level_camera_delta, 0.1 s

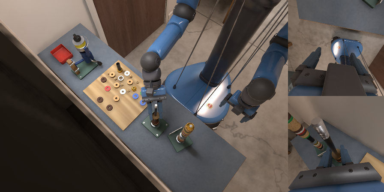R 16 728 222, 8 67 -74, -99 1 -11, 29. L 349 767 248, 0 100 0, -72 0 70, 94. Base. Camera 892, -4 92 39, 100 5 0

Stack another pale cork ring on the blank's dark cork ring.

R500546501500500500497 L500500500 B500500500
